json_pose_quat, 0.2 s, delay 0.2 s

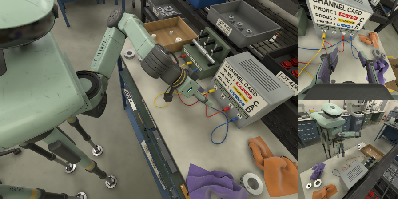R 588 -233 181, 65 -41 -64, -25 -91 33, 60. Base. Camera 223 -391 651, 33 44 -84, 85 -52 6
{"arm": {"position": [0.588, -0.233, 0.181], "rotation": [0.204, 0.905, -0.054, 0.370], "gripper": 0.060}, "base": [0.000, 0.000, 0.000]}

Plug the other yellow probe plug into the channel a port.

{"done": true}
